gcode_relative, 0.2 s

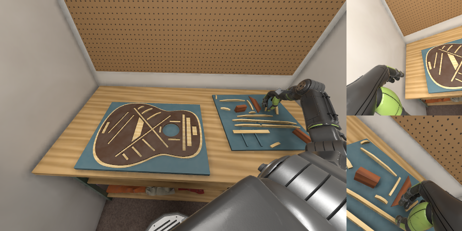R 315 -766 941, 0 -1 -100, 89 -46 0, 19, tips 15 29 125, 23 64 125, 6 64 125, -10 40 66, -21 39 60. L 389 282 1288, -4 -16 -99, -99 17 2, 96, tips 15 12 123, 21 -106 124, 4 -106 125, -13 -107 122, -28 -104 102. Base. Head -29 46. Camera 91 -39 1433, 61 -33 -72, -48 -88 0

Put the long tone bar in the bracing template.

T1 G91 G1 X0.2 Y1.9 Z-2.8 A0.0 B0.0 C-0.3 S19.4
